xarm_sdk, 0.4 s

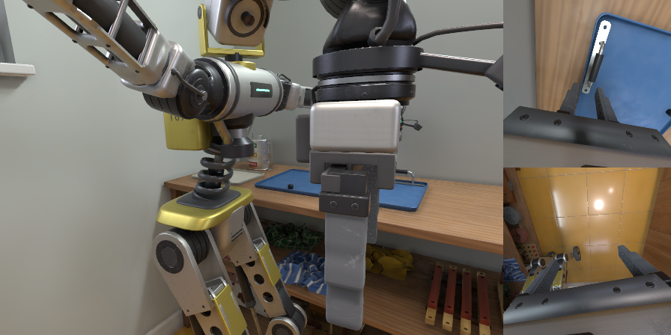R 375 -415 212, 0 0 -100, 0 -100 0, 110. L 379 669 98, 0 0 -100, -16 -99 0, 31. Base. Camera 399 -640 332, -44 87 -20, 90 44 -4
right.set_servo_cartesian([375.1, -414.6, 211.7, -179.9, 0.0, 0.0])
right.set_gripper_position(850)
left.set_servo_cartesian([379.4, 669.0, 97.9, -179.9, 0.0, -9.2])
left.set_gripper_position(238)
base.move(0.0, 0.0, 0.0)

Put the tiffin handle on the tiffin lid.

right.set_servo_cartesian([376.1, -413.4, 212.2, -180.0, 0.0, 0.0])
left.set_servo_cartesian([376.8, 670.5, 97.7, -179.9, -0.1, -9.2])
base.move(10.0, -0.1, -2.2)
